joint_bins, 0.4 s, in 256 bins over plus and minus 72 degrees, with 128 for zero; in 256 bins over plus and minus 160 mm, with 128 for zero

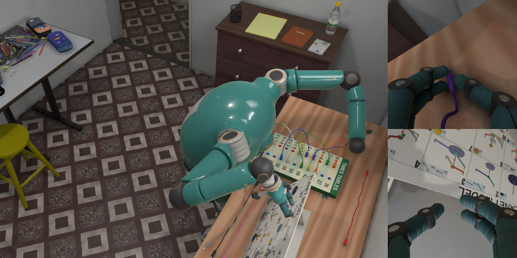R joints 147 131 -78 123 117 -93 -91, 369 -401 1080, 46 21 -86, -49 87 -5, 21, tips 0 -20 145, 12 18 146, -12 19 147. L joints 123 54 -123 96 -103 100 36, 515 377 778, -3 84 -54, 84 -28 -47, 7, tips 0 11 144, 12 -13 147, -12 -14 146. Torso joints 359. Base. Camera 424 -1175 2193, -33 61 -72, 88 48 0

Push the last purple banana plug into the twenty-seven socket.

128 128 128 128 128 128 128 42 128 128 128 128 128 128 128 128 128 127 127 128 127 128 127 128 7 128 128 128 128 133 128 128 127 128 128 128 128 128
